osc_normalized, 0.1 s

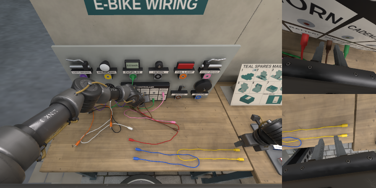R 322 -489 953, 10 1 -100, 10 -99 0, 28. L 655 -25 852, 53 -24 -81, 0 -96 29, 28. Base. Head 0 52. Camera 126 0 1595, 62 0 -78, 0 -100 0

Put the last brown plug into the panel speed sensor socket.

[0.000, 0.000, 0.000, 0.000, 0.000, 0.000, 0.49, -0.011, 0.002, 0.017, 0.000, 0.000, 0.000, 0.50, 0.000, 0.000, 0.000, 0.000, 0.000]
